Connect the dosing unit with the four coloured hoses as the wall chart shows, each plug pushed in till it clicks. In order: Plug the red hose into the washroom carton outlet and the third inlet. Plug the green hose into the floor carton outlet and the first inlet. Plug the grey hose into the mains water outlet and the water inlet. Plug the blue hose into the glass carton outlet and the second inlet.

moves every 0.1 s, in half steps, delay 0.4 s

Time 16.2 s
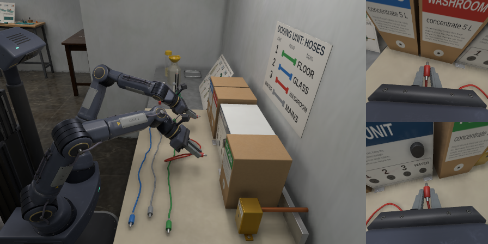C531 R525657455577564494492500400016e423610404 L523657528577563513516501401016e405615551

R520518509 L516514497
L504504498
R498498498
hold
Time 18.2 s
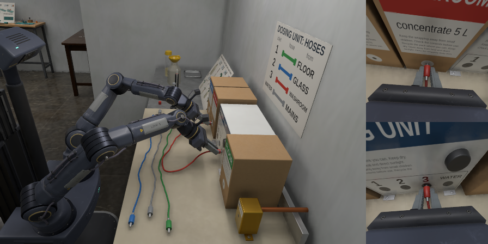C531 R543661465576565501502500400016e438622414 L539661524577563504506500400016e421625551

R526500499
R526500499
L512500499
hold
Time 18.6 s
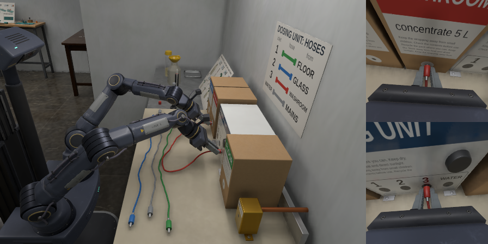C531 R543661465576565501502500400016e438622415 L539661524577564504506500400016e422625551

hold
L518498499
R522500497504500496500e512512495 L524498501498502496500
R526500499518500495500 L530498501484500495500
R528500499532500497500 L534498500470500493500e515532523
R528498497542500496500 L528498501462500492500
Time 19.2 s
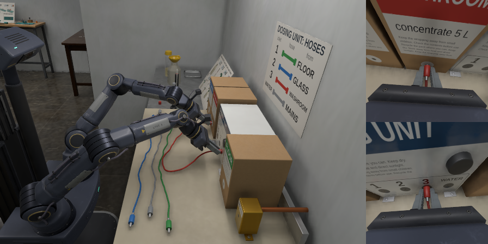C531 R544661465576565501502499400016e439623415 L539661524577563504506500400016e422625551

R528498499544500496500 L526498503458500492500
R528498499546500494500 L524498501456498492500
R528498499542502494500 L524498501460496492500
R528498497528502495500 L524498501474496493500
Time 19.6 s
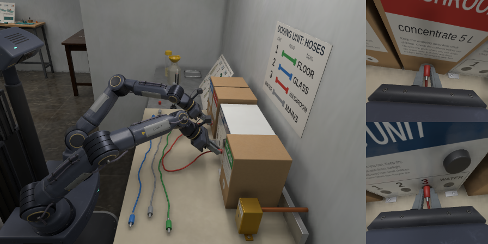C531 R544662465575565510502512401016e440623409 L541661524577564495505487401016e423630555

R528498497514502495500 L524498501488496493500
hold
hold
R518498497 L516498501
